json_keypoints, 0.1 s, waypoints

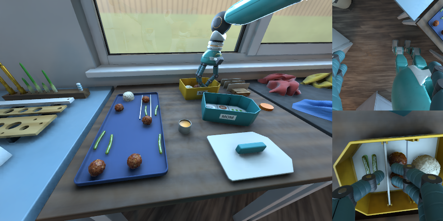R 398 -571 57, 3 8 -100, 61 79 8, 10, tips 0 -14 145, 12 13 146, -12 13 147. L 298 239 424, 0 0 -100, 0 -100 0, 126, tips 0 75 145, 12 -74 147, -12 -74 147. Base. Head -46 36. Camera 169 -63 268, 57 -58 -58, -72 -70 0
{"right": {"points": [394.5, -581.2, 177.0, 389.2, -583.2, 56.2, 407.5, -559.7, 58.7], "thumb": [0.0, -13.9, 144.9], "index": [11.5, 13.1, 146.4], "middle": [-11.5, 13.1, 146.6]}, "left": {"points": [298.1, 238.8, 544.3, 298.3, 165.9, 424.2, 298.3, 312.0, 424.3], "thumb": [0.0, 75.1, 145.4], "index": [11.5, -74.1, 146.5], "middle": [-11.5, -74.1, 146.5]}, "base": [0.0, 0.0, 0.000], "head": [-0.799, 0.622]}

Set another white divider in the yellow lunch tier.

{"right": {"points": [394.4, -579.5, 191.1, 388.8, -583.7, 70.3, 407.9, -559.2, 72.6], "thumb": [0.0, -14.2, 145.0], "index": [11.5, 13.5, 146.4], "middle": [-11.5, 13.9, 146.9]}, "left": {"points": [298.2, 239.2, 544.3, 298.2, 165.9, 424.5, 298.2, 312.0, 424.2]}, "base": [0.0, 0.1, 0.000], "head": [-0.793, 0.622]}
